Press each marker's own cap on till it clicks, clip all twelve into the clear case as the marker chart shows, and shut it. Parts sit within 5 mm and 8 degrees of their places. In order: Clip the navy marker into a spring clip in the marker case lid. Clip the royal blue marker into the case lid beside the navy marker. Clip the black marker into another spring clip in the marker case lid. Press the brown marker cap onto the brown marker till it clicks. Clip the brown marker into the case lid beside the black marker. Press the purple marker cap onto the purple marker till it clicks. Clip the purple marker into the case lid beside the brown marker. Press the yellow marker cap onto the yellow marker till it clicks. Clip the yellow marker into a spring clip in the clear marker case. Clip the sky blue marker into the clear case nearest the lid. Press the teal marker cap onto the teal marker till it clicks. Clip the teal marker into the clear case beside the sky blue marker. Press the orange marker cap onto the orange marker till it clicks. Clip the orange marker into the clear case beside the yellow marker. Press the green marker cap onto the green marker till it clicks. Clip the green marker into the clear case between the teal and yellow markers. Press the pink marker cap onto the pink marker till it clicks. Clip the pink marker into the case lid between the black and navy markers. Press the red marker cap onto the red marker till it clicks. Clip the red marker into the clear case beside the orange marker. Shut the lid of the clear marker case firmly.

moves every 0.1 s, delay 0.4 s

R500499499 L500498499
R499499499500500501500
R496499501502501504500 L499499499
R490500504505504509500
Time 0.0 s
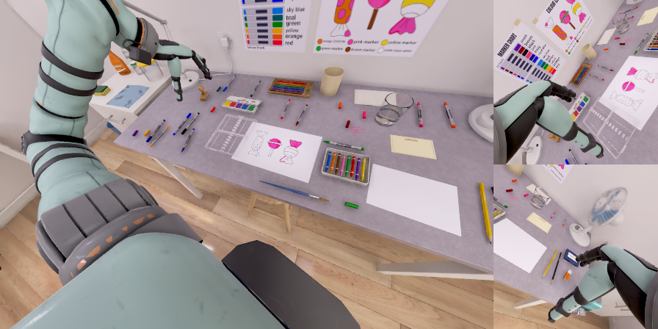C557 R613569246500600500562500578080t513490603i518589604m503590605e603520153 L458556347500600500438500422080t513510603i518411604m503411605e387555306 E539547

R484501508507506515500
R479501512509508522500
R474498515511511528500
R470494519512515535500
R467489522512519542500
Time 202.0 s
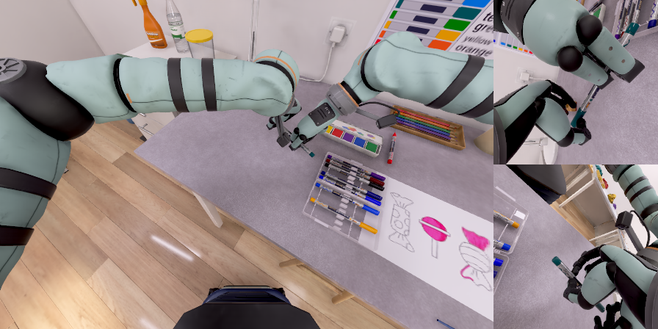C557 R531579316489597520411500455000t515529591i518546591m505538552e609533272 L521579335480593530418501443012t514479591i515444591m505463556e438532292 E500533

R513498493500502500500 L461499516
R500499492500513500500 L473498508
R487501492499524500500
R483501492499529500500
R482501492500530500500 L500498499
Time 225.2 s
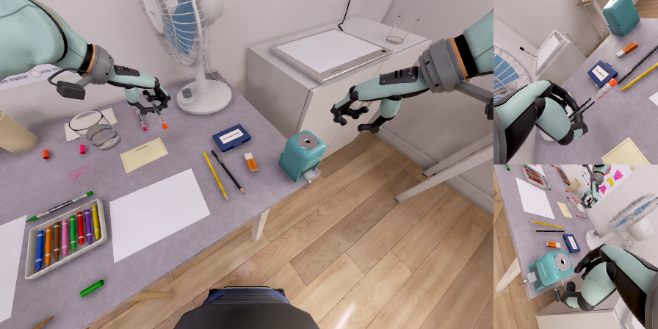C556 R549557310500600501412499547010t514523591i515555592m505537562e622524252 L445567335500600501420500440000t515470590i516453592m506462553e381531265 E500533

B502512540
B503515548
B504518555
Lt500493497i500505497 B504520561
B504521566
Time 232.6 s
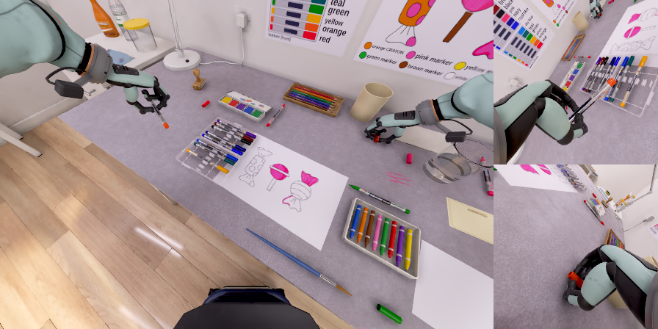C557 R600599337499600499412500548003t514527590i516549591m505537561e623543256 L445567334500600500420500440000t515470590i515453591m506462553e382530262 E500533

R496477498 L503499497500501499500
R479481495502498504500i501494498m500500497 L521502490501507496500
R462487492503497508500e501496497 L539505483502513492500
R455491490503497509500 L547507480501515490500
R453491490503497509500m500501498 L549507479501515490500
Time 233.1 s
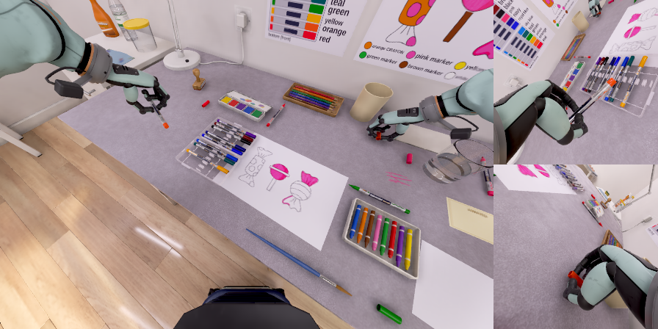C557 R600595337499600499412500548001t515529589i515548591m505537557e623542256 L445567334500600500420500440000t515470590i515453591m506462553e382530262 E500533

R453492490503496510500 L549507479502515490500
R453492490504496510500 L548506480502515489500
R453491490504497510500 L548507480501516489500t501494498
R453491490503497510500e496505508 L548507480502516490500e522521520
R453492490503496510500e494506511 L548506480502515490500
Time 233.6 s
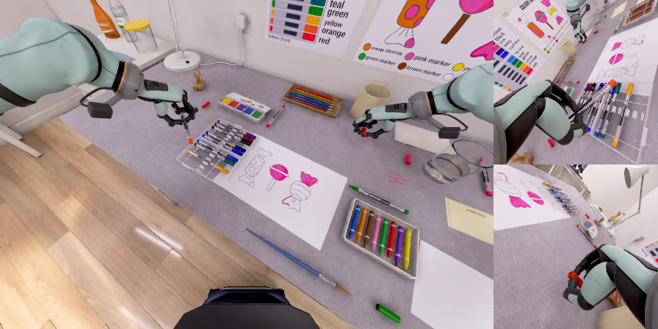C557 R580589334487599504411487544001t515529590i515548592m505537554e624540254 L465571326514599501410513459000t514470590i515453591m506462553e385535267 E500533

R453491490504496509500 L548506480501515490500
R453491491504497509500 L548507480501515489500
R453491491503497510500 L548507480502515489500
R453492490503496510500 L548507480502515490500
R457492491504496509500e488512516 L544506482502514491500e539526512
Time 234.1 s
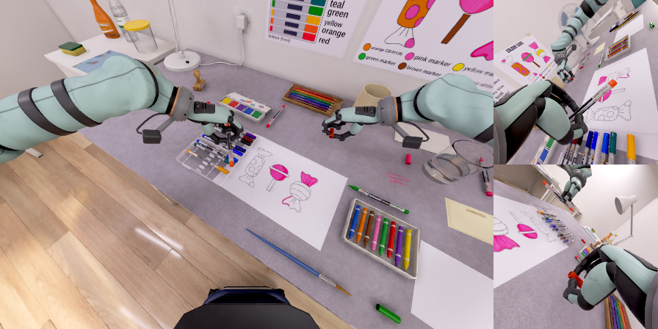C557 R554585329469595509412468536001t515529590i515548592m505538553e623541255 L493575315532595497406531488000t515470591i515453591m506462553e395546277 E500533

R474494494502498506500 L527503488501509494500
R490496497
R498498498
hold
L499499499
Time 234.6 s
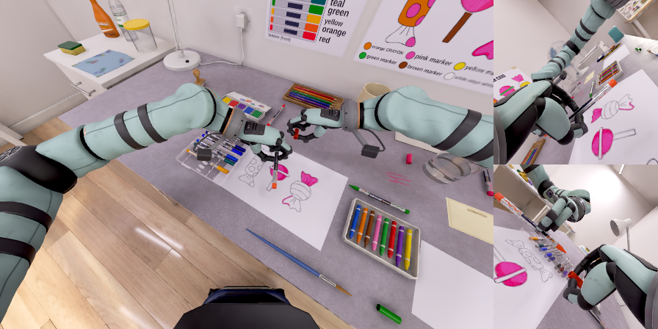C557 R528580325453587512417452528001t515529590i515548592m505538553e619547262 L520579304547588488414548515000t515470591i515453591m506462553e414561285 E500533

hold
hold
hold
R500499499
hold
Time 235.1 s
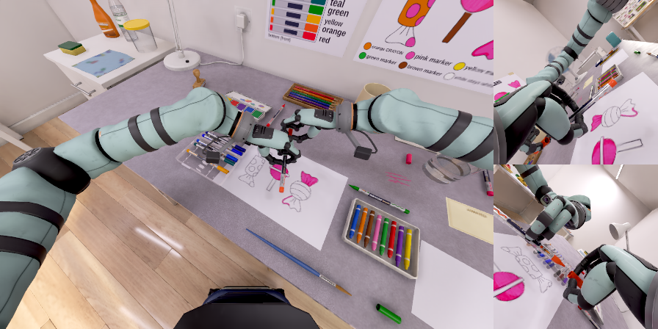C557 R526580324451586512418450527001t515529590i515548592m505538553e618547263 L522580303548587487415550518000t515470591i515453591m506462553e416562286 E500533

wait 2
R498498498503500499500 L500498500498503500500
R498498497504499498500t500505499i501494496 L501498501497505501500
R498499497 L501498501498504500500
R498499496 L501498502
R498498494 L501499503
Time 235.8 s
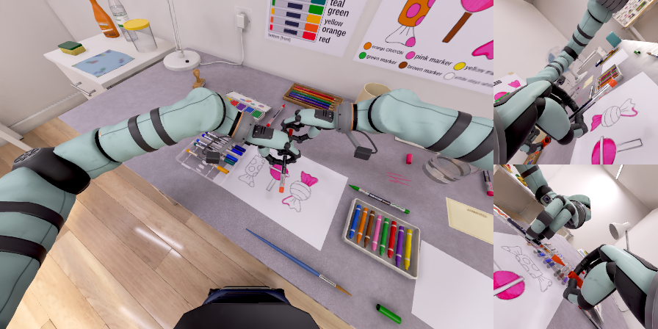C557 R526580324451586512418450527001t515529590i515548592m505538553e618547263 L522580303548587487415550518000t515470591i515453591m506462553e416562286 E500533

R498498492 L501499504
R497498492 L501498506
R498498493 L501498505
R498498495 L500499503
hold
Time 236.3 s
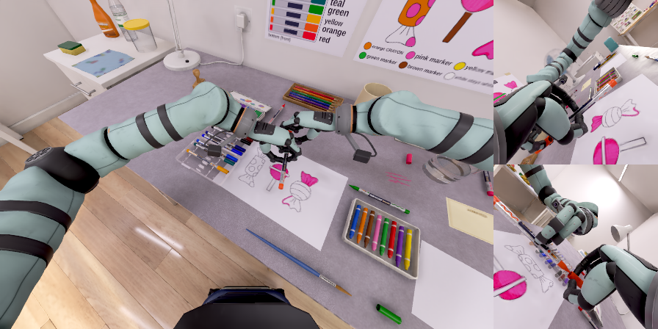C557 R525580323452587515417450525002t514528591i516547591m505538553e619546262 L523580305547586481416550520000t515470591i515453591m506462553e420563287 E500533

hold
hold
hold
hold
L498498499
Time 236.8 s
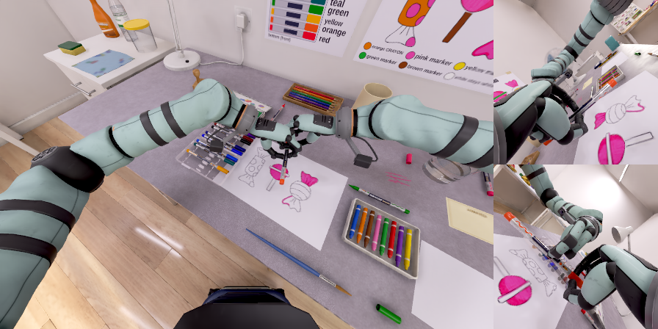C557 R524580320453587515417450525002t514528591i516547591m505538553e619546261 L524580307547586481416550521000t515470591i515453591m506462553e421563287 E500533

hold
R499498498
Rt502506497i501495498
hold
Rt502508496i501493497m500500501 Lt501491495i501508496
Rt502515492i503486491 Lt502484490i503514491m500500501
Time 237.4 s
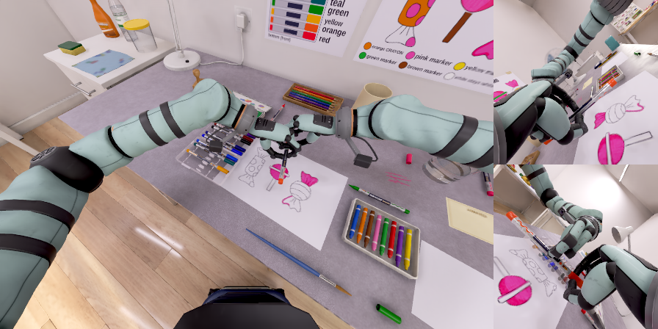C557 R524580320452587514417450525002t514528591i516547591m505538553e619546261 L524580307547586481416550520000t515470591i515453591m506462553e421563287 E500533

Rt504522485i505480484 Lt504477484i505520484
R499498498498502501500t504522485 L499498500499497501500i505521483
R498498498497505501500t504523486i505479484 L499498500498496501500
R498498497497505501500m500500499 L499498500m500500499
R498498497497504501500 L499499501
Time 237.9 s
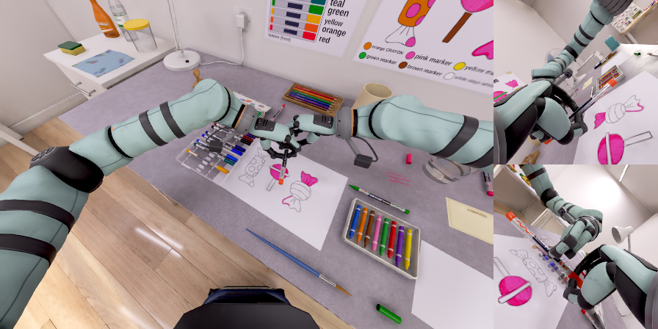C557 R524580320452587514417450525001t515529590i516547591m505538553e619546261 L523580307547586482416550521000t515470590i515453592m506462553e421563287 E500533

R498498497498504501500 L499499502501501500500
R498498496498503500500 L500498502
R499498495498503500500t506521487i506478482 L500498502501501499500
R498498495499503501500 L500498502501502499500
R498499495499503501500 L500498503501502500500
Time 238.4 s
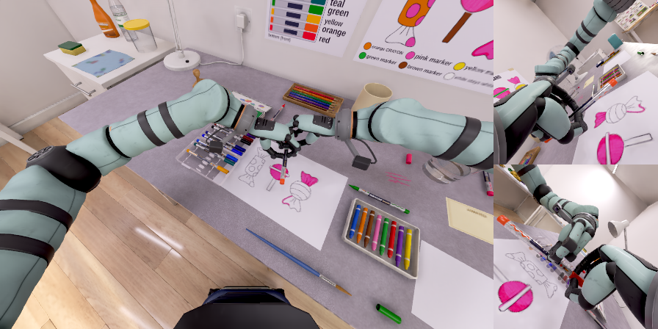C557 R524580320452587513420450533000t514531589i515547592m505538553e620544261 L523580308547586481415550517000t516468590i516453592m506462553e420563287 E500533

R498499495498504500500 L500498503501501500500
R498499495496506500500
R498498495496508501500 L499498502
hold
R498498495500500500500
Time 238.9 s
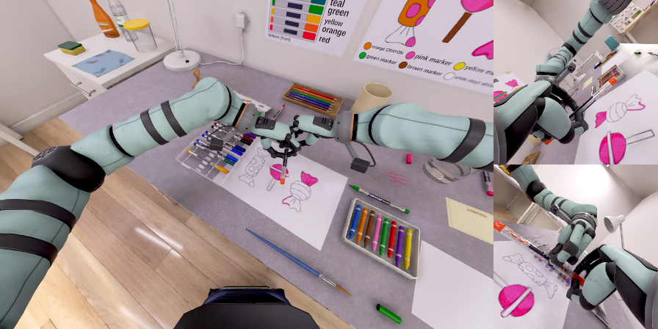C557 R524580319452586514423451540000t511531589i515548592m505538553e620541260 L524580308547586482416550521000t517469590i516453591m506463553e422563287 E500533

R498499496503493498500 L499499503499498500500
R498499496507488498500 L499499503498497500500t501479485i505521482
R499498496507489499500 L499498502498497501500
R499497496504494499500 L499498502499497501500
R499498495500501500500 L499498502501500500500
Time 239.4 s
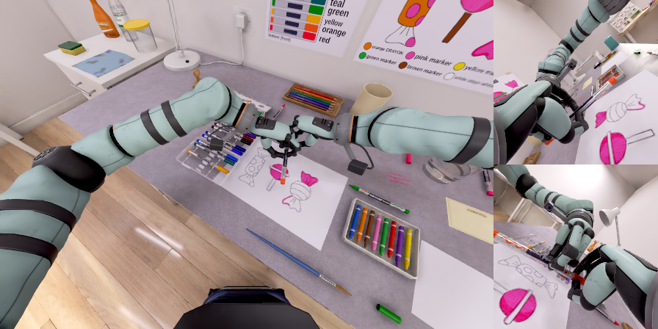C557 R524580319452587513426452547000t510532589i515548592m505538553e620536260 L524580308547586482416550521000t517469590i516453591m506463553e422563288 E500533

R498499495496507501500 L498498502502504499500
R499499496497506501500
R499498496t509520488i506478481
hold
hold
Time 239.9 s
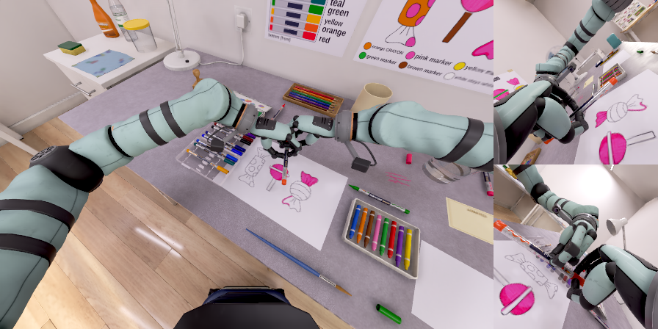C557 R524580319452587513422451538000t511532589i515548592m505538553e620543261 L524580308547587482416550520000t517468590i516453591m506463553e421563287 E500533

R499498497502496499500 L499498500499498500500
R499498500504493499500 L498498498498496500500
R500498502505492499500 L497498497497495501500
R500498502505492499500 L498498496497496501500
R500498501 L499499496
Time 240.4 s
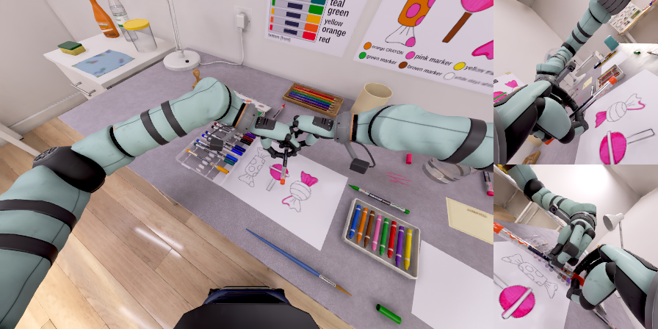C557 R524580319452587513424451542000t511531589i515548592m505538553e620540260 L524580308547586482416550522000t517468590i516453591m506463553e422563287 E500533

L499499496500499500500
hold
Lt503479486i505522481
R500498501t504520489i505480483 Lt502484490i504518486
Rt503516493i504483487 L500499498t501494497i502507496
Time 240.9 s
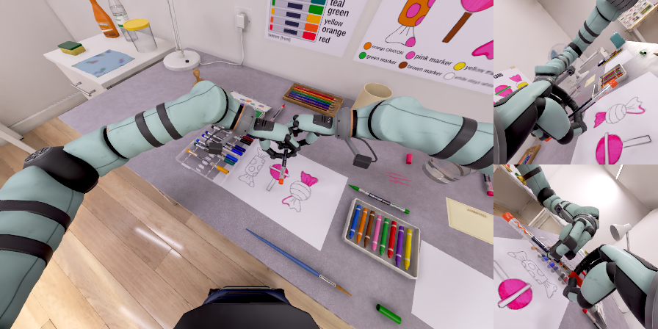C557 R524580320452586513418450528000t516530590i515547592m505538553e619547261 L523580307547586482414550514000t514468590i516453592m506463553e419563287 E500533

Rt503512495i503486490 Lt501501500i499500500
Rt503510496i503488491 Lt501501500i500499500
Rt502509496i502490493 Lt500501500i499498500
Ri502491494 Lt501502500i500498500
Rt501508497i502493496 Lt501505500i499494499m500500501
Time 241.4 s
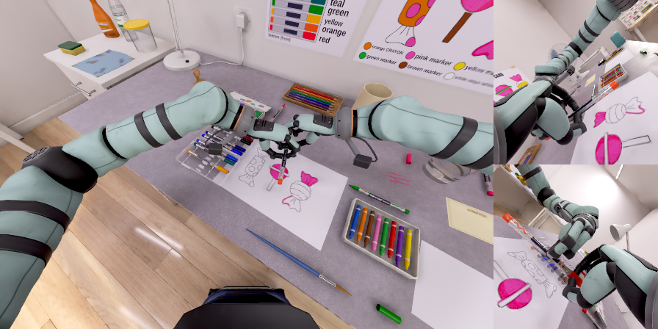C557 R524580320452586513418450528000t517529590i516547591m505538553e619547261 L523580307547586482414550514000t514469590i517453592m506463553e419563287 E500533

Lt501508501i499492499m500501505
Rt500508497i501494496 Li499494499m500500506
Rt500507497i500493496 Lt500502500m500500505
L498496499i499500500m500500505
R503498498i500494497 L492488500i500501500e495492500
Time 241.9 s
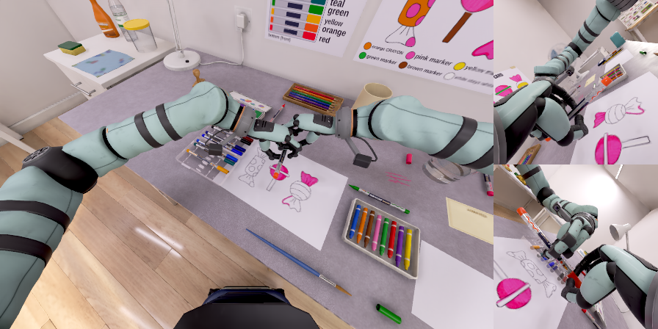C557 R524580320451586513418450528002t517528591i517546591m505538553e619547261 L523580307547586482414550514005t514473590i515448592m506463553e419563287 E500533

R507498498 L484480498m500500503
R509498497 L474484486
R509499497500501499500 L468492478500500501500
R511499494496510496500e505478492 L470491491501500503500
R513498492493520493500t500507497 L475486508502501506500
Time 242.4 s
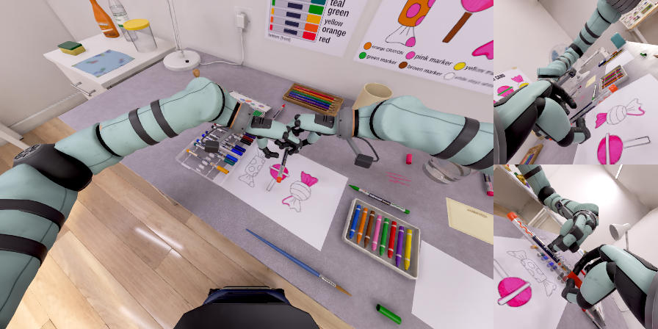C557 R525580320452586513418450529002t517528591i516547591m505538553e620547261 L521577307547586482414550514010t514477590i514444591m506463561e418561287 E500533

R507498492493521494500 L480486512502501507500
R498498493494517496500 L484489511502501506500
R492498493494515496500 L485491511502500505500
R482499492493517494500 L482492513502500506500
R468498492492523493500e480516533 L478492516503501508500
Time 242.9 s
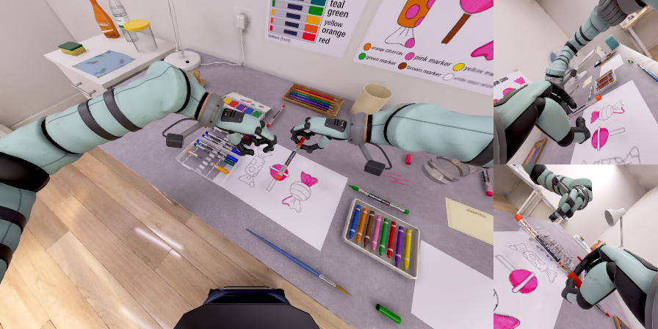C557 R532581318460590516423458547002t517528591i516547591m505538553e623537256 L506571305542589484412544515010t514477590i514444591m506463562e405555283 E500533

R458496493492526493500e465513547 L475495519504500508500
R454496493492527494500e449503553 L474497519504500508500
R451498492492526494500e436494552 L473498519504501509500
R448499491492524493500e423486546 L474499519504501510500
R447502491493521493500 L475503518504500509500
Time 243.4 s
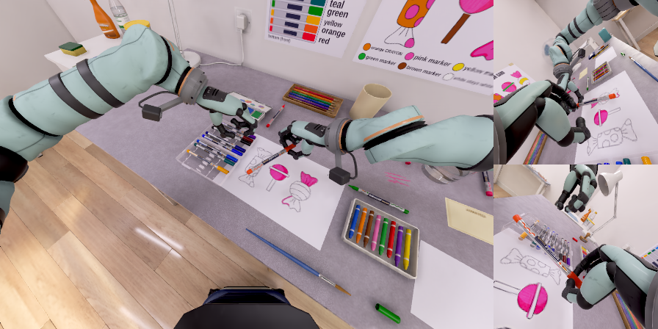C557 R522581314476596515442474577002t517528591i516547591m505538553e617531263 L495567313530595488407532517010t514477590i514444591m506463562e404548283 E500533

R447505493495517495500 L476507518504500508500
R447507495496514496500 L478513517503500508500
R448507495496513497500 L480518515503500508500
R448507495496513497500 L482520513503500507500
R448507495496512497500 L483521513503500507500
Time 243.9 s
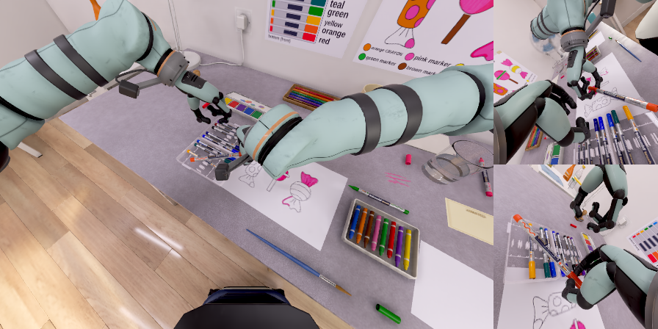C557 R495582310493599508479491597002t517528591i516547591m505538553e581527287 L481569325515599495403515520010t514477590i514444591m506463562e403542282 E500533

R462504496497509498500 L488516509502500505500
R484501497 L495506503
L501499499501500501500
Rt499507496i501495497
L501498499
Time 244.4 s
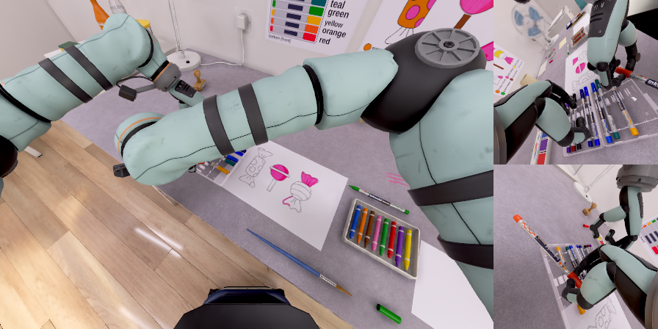C557 R467586308502600500502500600002t517528591i516547591m505538553e542524289 L470580333502600499402502521010t514477590i514444591m506463562e405544283 E500533

hold
R501498500
R502498500
hold
hold
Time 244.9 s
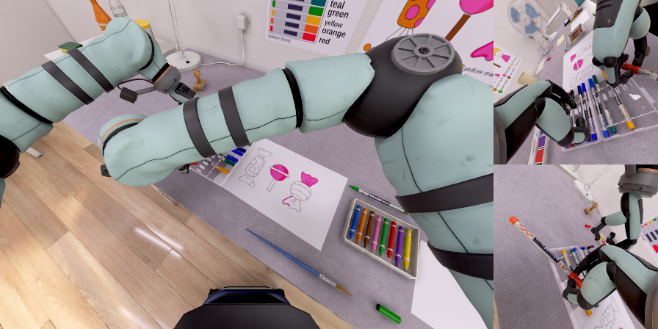C557 R465587308502600500504500600002t515528591i515547591m505538553e536525288 L469581334500600500402500521010t514477590i514444591m506463562e404544283 E500533

hold
B500501499
B498506492
B496514480
B494524466
B492533453
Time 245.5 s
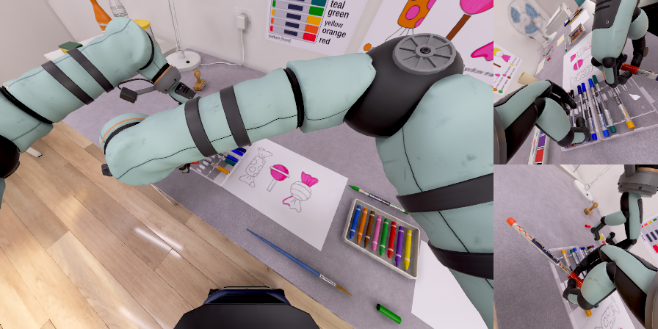C557 R465587308502600500504500600001t515528591i515547591m505538553e536525288 L469581334500600500402500521010t514477590i514444591m506463562e404544283 E500533

B490540443
B490546436
B489550431
R500499500 B489551428
B489551428
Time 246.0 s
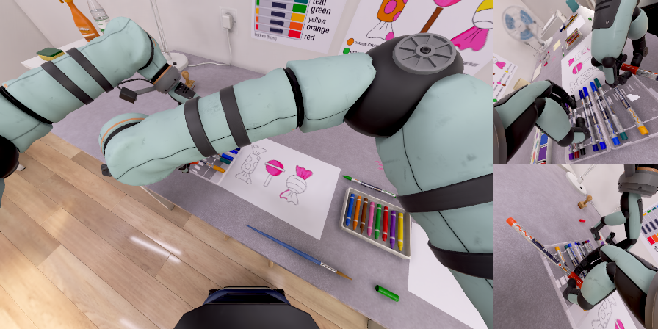C557 R465587308501600500504500600001t515528590i515547591m505538553e536525287 L469581334500600500402500521010t514477590i514444591m506463562e404544283 E500533

B489549431
B490545436
B491539445
B492532455
B494523467
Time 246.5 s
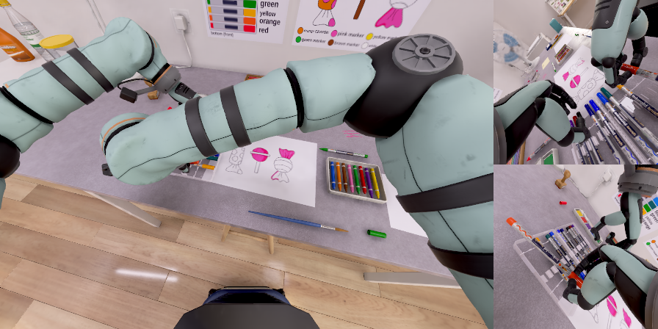C557 R465587308502600500504500600001t515528590i515547591m505538553e537525288 L469581334500600500402500521010t514477590i514444591m506463562e405545283 E500533

B497513481
hold
hold
hold
hold
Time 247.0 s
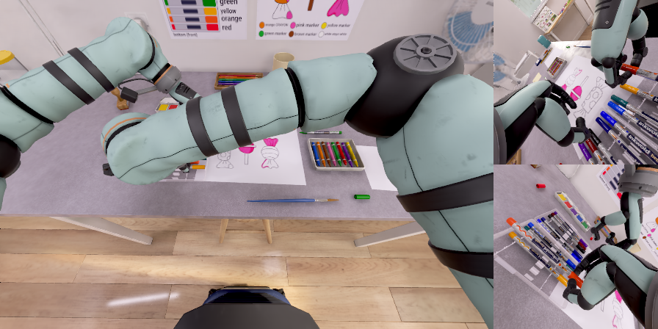C557 R465587308502600500504500600001t515528590i515547591m505538553e538525287 L469581334501600500402501521010t514477590i514444591m506463562e405544284 E500533

hold
hold
hold
hold
R502511498500497504500
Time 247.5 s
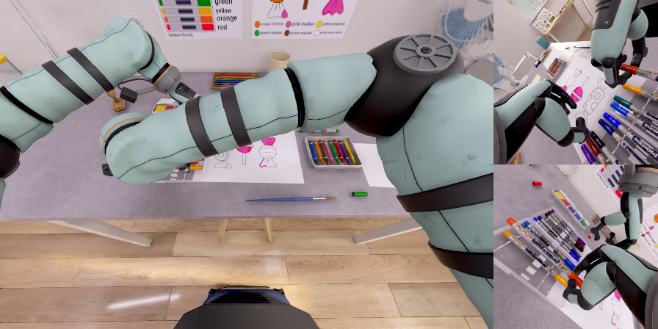C557 R465587308501600500504500600001t515528590i515547591m505538553e536525288 L469581334500600500402500521010t514477590i514444591m506463562e404544283 E500533

R502522497500495508500
R502520498500497506500
R501512499
R500505499
hold
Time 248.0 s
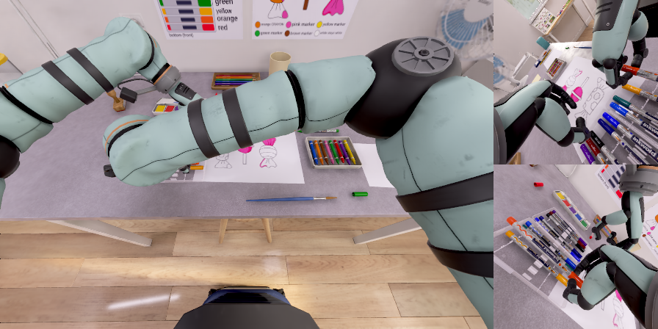C557 R465589308499600500502500600001t515528590i515547591m505538553e538527289 L469581334500600500402500521010t514477590i514444591m506463562e405544283 E500533

hold
hold
hold
hold
R502498498
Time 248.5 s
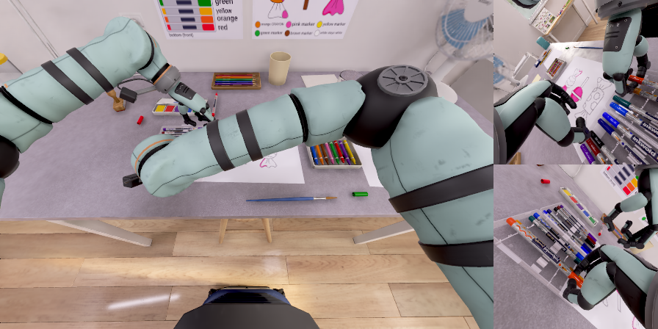C557 R465596308494600500500500600001t515528590i515547591m505538553e540532290 L469581334500600500402500521010t514477590i514444591m506463562e404544283 E500533

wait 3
Rt500503499i500497499
Rt500499500i500499500
Ri500501500
Rt500499500i500502500
Rt500498499i500502499
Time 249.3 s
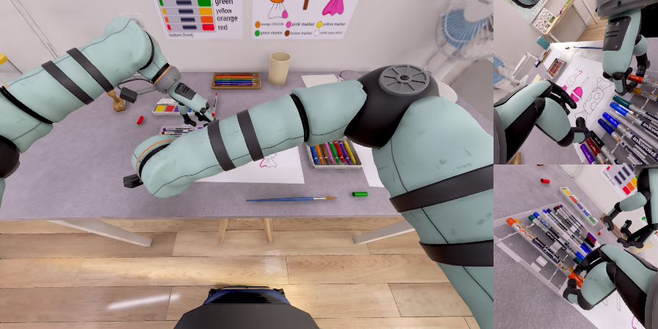C557 R465596307494600500500500600001t515528590i515547591m505538553e540532290 L469581334500600500402500521010t514477590i514444591m506463562e404544283 E500533

Ri500502500
Rt500498500i500502500
Rt500500501i499503500m500499503
R499496499m500500505
R497493500t500501500m500500506
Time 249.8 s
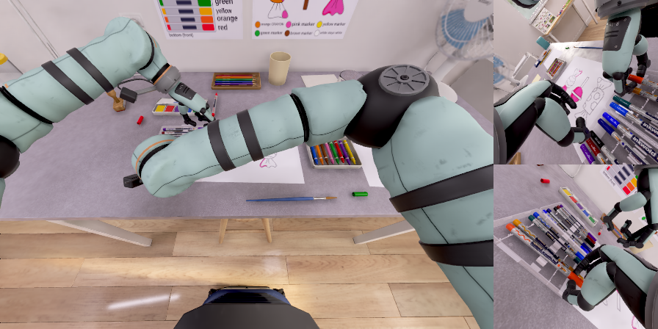C557 R465596308494600500500500600004t515526591i515549592m505538553e540532290 L469581334500600500402500521010t514477590i514444591m506463562e404544283 E500533

R493493501i500501500m500500505
R487495502m500500504
R484497502m500499504
R483499502
R484499503
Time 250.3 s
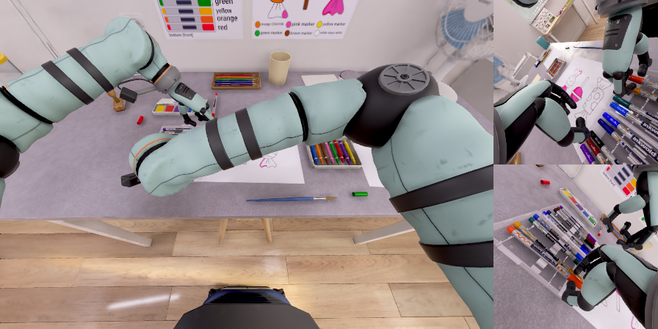C557 R464595308494600500500500600007t515525591i515553591m505537557e540532290 L469581334500600500402500521010t514477590i514444591m506463562e404544283 E500533

R484498503
R488499501
R494502500501499501500
R499503499
R501504499
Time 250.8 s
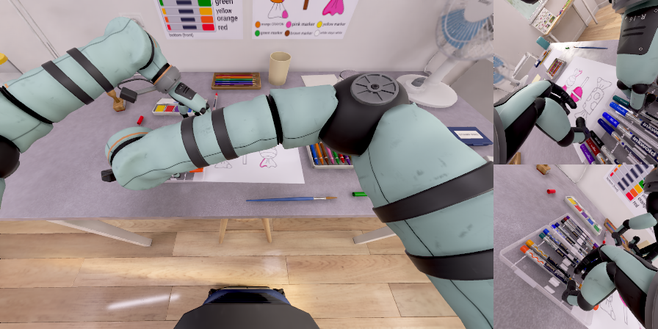C557 R456594310495600499500501600006t515526590i515553592m505536562e532533288 L469581334500600500402500521010t514477590i514444591m506463562e404544283 E500533

R502503499
hold
R501499499
hold
hold
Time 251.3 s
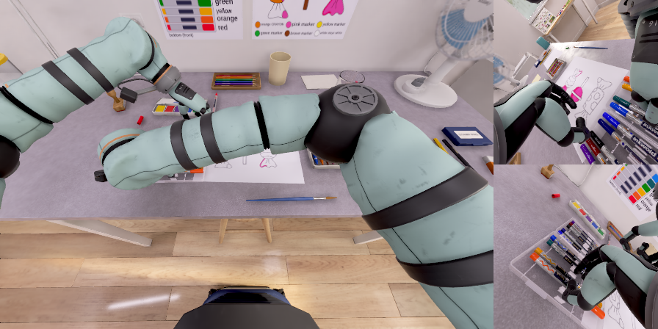C557 R452595310494600500499500600006t515526590i515553592m505536562e529535287 L469581334500600500402500521010t514477590i514444591m506463562e404544283 E500533

R501492499
R501485499
R501481499
R501479499
R501474499
R501470499
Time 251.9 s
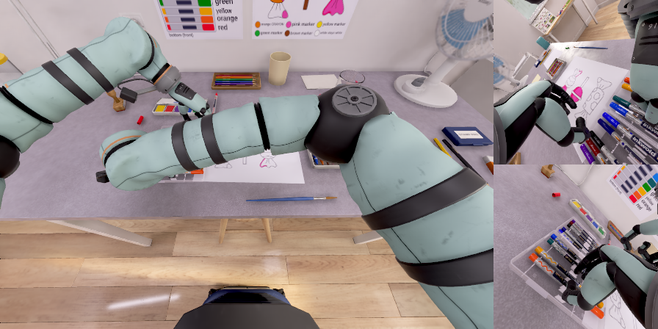C557 R452595310494600500499500600006t515526590i515553591m505536562e529535287 L469581334500600500402500521010t514477590i514444591m506463562e404544283 E500533

R501480498
R501492499
hold
hold
hold
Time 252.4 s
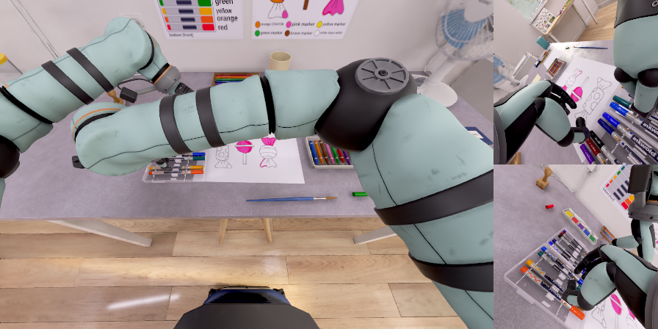C557 R452583310494600500499500600006t515526590i515553591m505536562e530528286 L469581334500600500402500521010t514477590i514444591m506463562e404544283 E500533

R501498498t500497504i499504505
Rt500488511i498514512
Rt499475514i498527513
Rt500471510i499528507
Rt499475502i500521500
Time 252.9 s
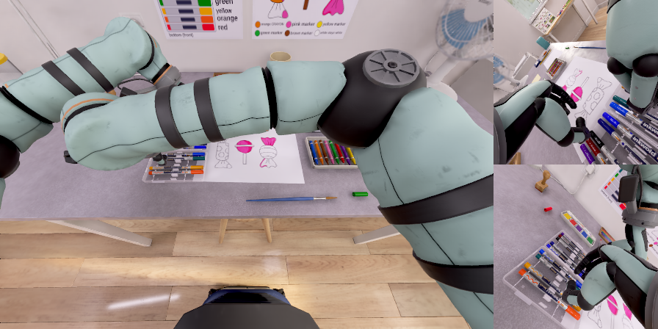C557 R452581310494600500499500600006t515526590i515553592m505536562e530527286 L469581334500600500402500521010t514477590i514444591m506463562e404544283 E500533

Rt498485498
hold
hold
hold
hold
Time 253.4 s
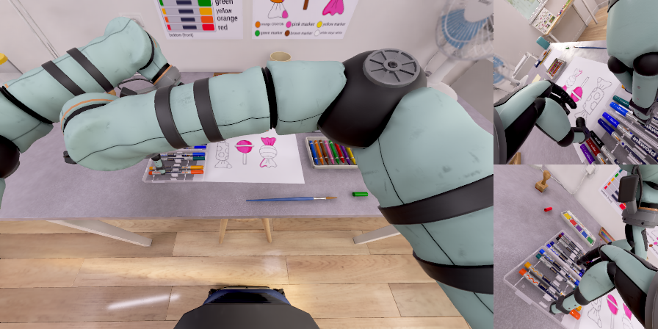C557 R452581310494600500499500600054t514494604i512586604m505536562e530527286 L469581334500600500402500521010t514477590i514444591m506463562e404544283 E500533

hold
R525498499t500510502i500489502
R549498501t500516502i500483502
R558499505t500516501i500483501
R557499510t500512500i500488500
R555500515499501498500t500510500i500489500
R553500519t500512500i500488500
